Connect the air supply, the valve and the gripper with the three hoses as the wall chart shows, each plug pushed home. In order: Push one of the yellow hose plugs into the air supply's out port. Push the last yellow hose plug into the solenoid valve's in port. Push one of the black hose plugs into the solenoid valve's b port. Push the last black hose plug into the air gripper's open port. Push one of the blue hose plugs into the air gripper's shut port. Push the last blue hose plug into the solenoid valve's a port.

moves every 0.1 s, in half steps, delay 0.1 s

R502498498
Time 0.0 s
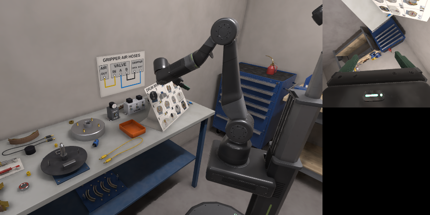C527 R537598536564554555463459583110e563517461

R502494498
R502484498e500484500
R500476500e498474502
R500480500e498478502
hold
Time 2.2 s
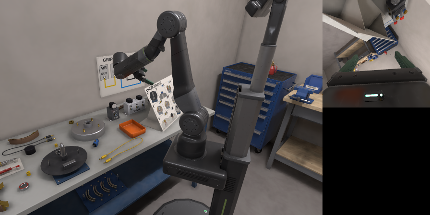C527 R480595541564554555462459583110e509513467

B540510501
B530507501
B518504500
hold
hold
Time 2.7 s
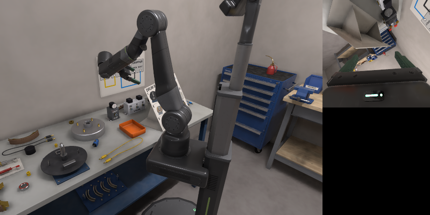C527 R463595543564554555462459583110e490513469

hold
hold
R498502498500500502460
R499506492495496508460
R499512484491492515460
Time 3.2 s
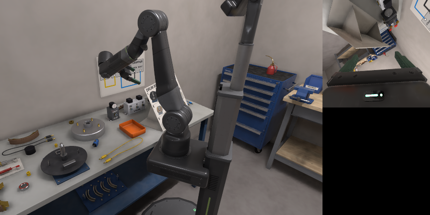C527 R463595543563555555463459583110e490513469

R496518476486488523500
R492526467482486529460
R489532459480484533460
R485538453477480537460
R484540447475480538500
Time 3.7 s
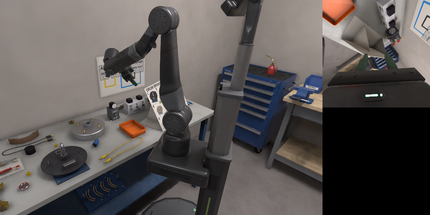C527 R461602535540576552461462584038e501509463

R484540443475480538500
R480544434475480536500
R479548426475478536500
R476556414473478536500
R473564402474478532500
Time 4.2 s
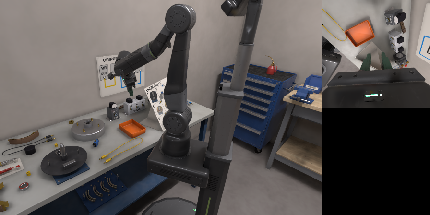C527 R455615517501593536457467584030e516507455

R471568394474478526500
R474570390477478520500
R474570388479480515500
R476570388479482511500
R476570388477482506500
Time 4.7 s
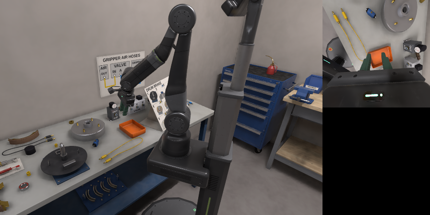C527 R448633488477596514447475581030e518507454

R478570390476482502500
R479568396476482500500
R481564404476484500500
R484556415478486498500
R489550427480486499500
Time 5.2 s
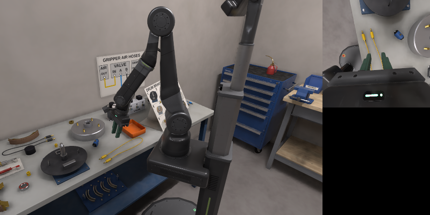C527 R442651461474596491436490576030e497510453

R490542441482488499500
R493536453486492499500
R494526466488494499500
R498518476492494499500
R499510490
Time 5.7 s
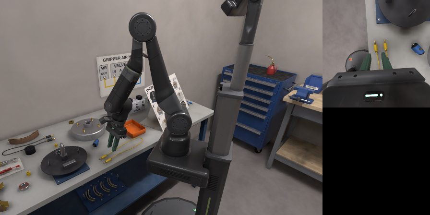C527 R440661448476594477430499571030e480515451

hold
R502498500498500500500
hold
hold
R500500500
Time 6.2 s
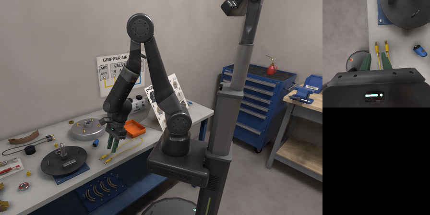C527 R440662447476594476429500570030e478516451

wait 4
R504500500
hold
hold
R502498500
hold
hold
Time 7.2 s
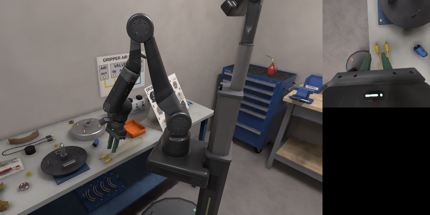C527 R440661447476594476429500570030e478516451

R496518500500496500500
R492538497500492500500
R488550495500492500500
R488548493500492500500
R493540491
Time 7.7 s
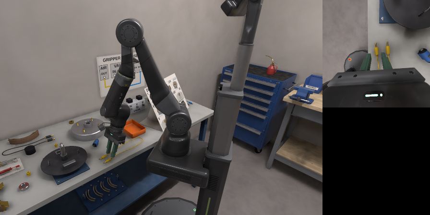C527 R438670446477594475425500567030e468521452

R494528494
R496520496
R498514496
hold
R502500500
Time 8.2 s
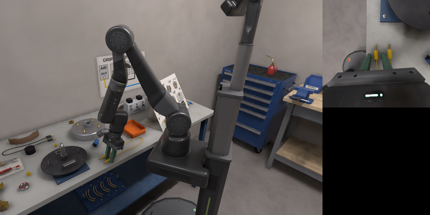C527 R437676445478594474424500566030e459527452

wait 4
R500502500
R500504500
hold
hold
hold
R502500500500500500470
R500496500
hold
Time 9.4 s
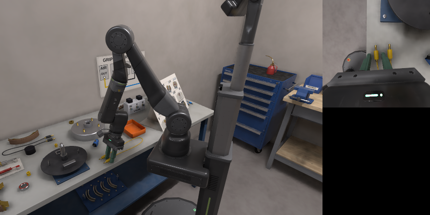C527 R437676445478594474425500566030e458527452

R502496500
hold
hold
hold
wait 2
R504476504
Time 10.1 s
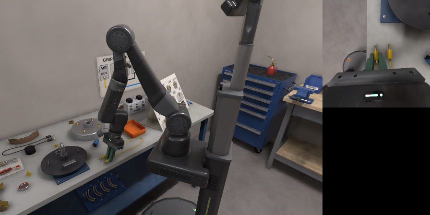C527 R437676445478594474425500566013e459527452

R505454508500502500500
R508440523502510500500
R507436539504520500500
R502438562506534500500
R498444582506548500500
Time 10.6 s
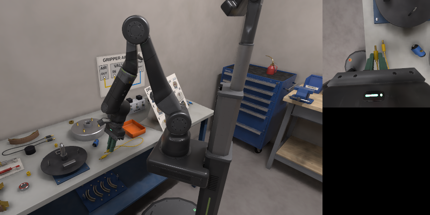C527 R438662451475594478432499573013e474518452

R497450600506558500500
R498456612504562500500
R500468622502566500500
R499482630502568500500
R499494632500568500500
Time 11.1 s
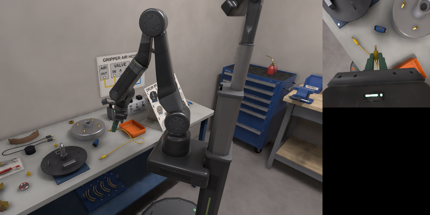C527 R437651480468595496481498598013e491512459

R501500632496568502500
R501502632496566506500
R501504632493566508500
R503508631491564507500
R503512627491562507500
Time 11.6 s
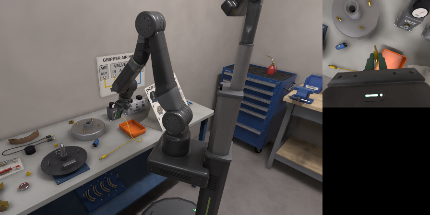C527 R437650515467594511541504591013e487514472

R502518610491554507500
R500526590491544507500
R496544560494528506500
R494558532496514502500
R493554512
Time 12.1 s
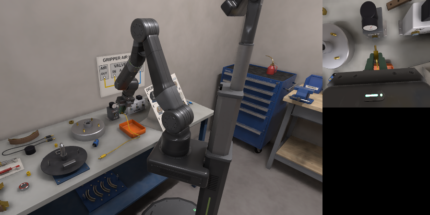C527 R436659539467593516572514568013e480522488

R494540504
R498522500
hold
hold
hold
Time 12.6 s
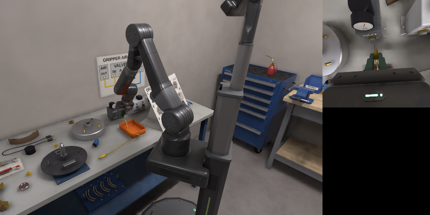C527 R435666540468593516573514567013e473528495

hold
hold
hold
R500498496
hold
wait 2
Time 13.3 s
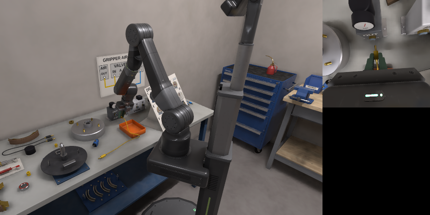C527 R435666540468593516573514567013e473527494

R492498497502500502500
R484498497
R484498501
R488498505
R491498509
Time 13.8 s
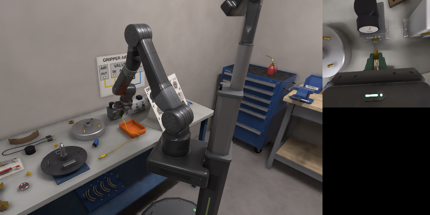C527 R432666540467593517573514567013e472528494

R491498509
R491498511
R489498511
R485496515
R483494515
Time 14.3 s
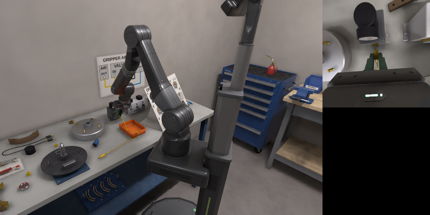C527 R430666543468593516573514567013e471529495

R483494515
R481496517
hold
hold
hold
R494496502
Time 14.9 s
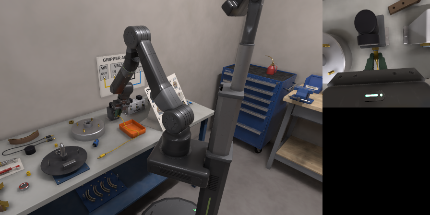C527 R428666545469594515573514567013e470530496

R500496494
R503496492
hold
hold
R502498496500500500500
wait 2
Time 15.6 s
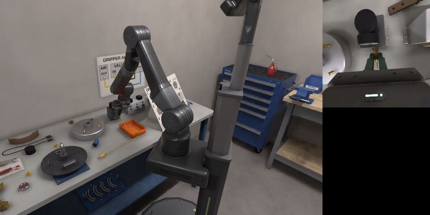C527 R428667545467593517573514567013e470530496

hold
R502498498
hold
hold
hold
R502498498500500500517
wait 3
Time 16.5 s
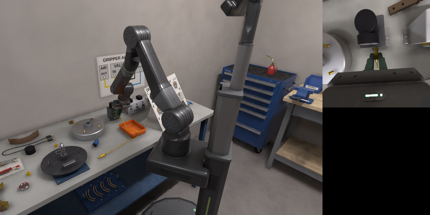C527 R428667545467593517573514567013e470530496

hold
hold
hold
hold
R511472491
R519446481500498500500
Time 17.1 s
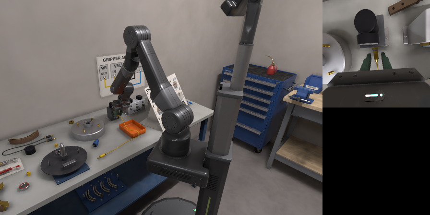C527 R429666545468593517573514567030e470530496

R520434465502490500500
R516440449506480496500
R506454416511462493500
R500470388513448491500
R497482369513440489500
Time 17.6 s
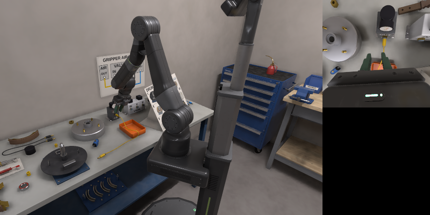C527 R432651530467593515558507581030e481519483

R497490363511436489500
R496494361509434491500
R498498362507434492500
R498500362506434494500
R498502362504434496500
